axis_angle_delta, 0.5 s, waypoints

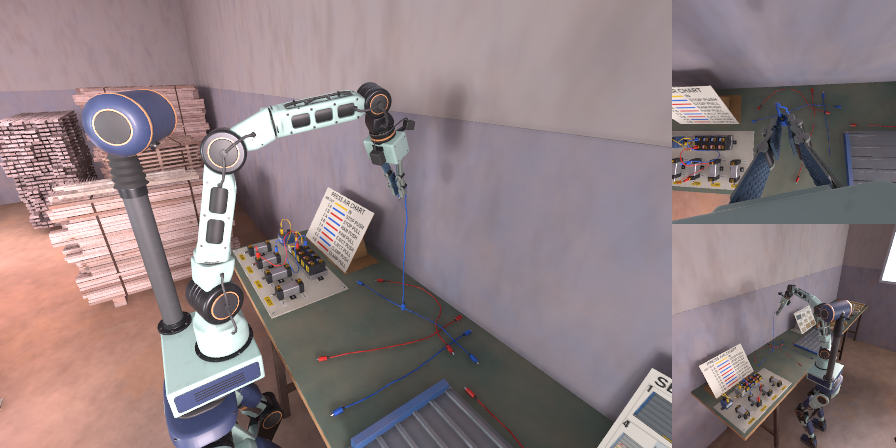R 570 -42 514, 44 11 -89, 24 -97 0, 12. Base. Camera -15 -695 818, 45 78 -43, 86 -50 -2

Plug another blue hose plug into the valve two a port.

position: -4.8 8.6 -13.8; rotation: -0.25 0.58 0.77 25.0; gripper: 0.0
base: 0.0 0.0 0.0
